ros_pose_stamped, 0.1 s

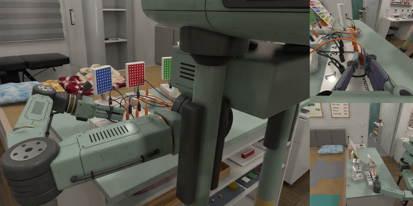R 576 28 930, -28 -90 -33, -96 29 2, 11. Base. Camera -124 407 1272, 74 -57 -36, -61 -79 1
pose: {position: {x: 0.5756, y: 0.0285, z: 0.9302}, orientation: {x: 0.493, y: -0.651, z: 0.337, w: 0.468}}
gripper: {position: 0.0107}
base: {forward: 0.0000, left: 0.0000, turn_left: 0.000}

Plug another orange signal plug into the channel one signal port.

pose: {position: {x: 0.5786, y: 0.0357, z: 0.9283}, orientation: {x: 0.495, y: -0.654, z: 0.334, w: 0.464}}
gripper: {position: 0.0000}
base: {forward: 0.0000, left: 0.0002, turn_left: 0.000}
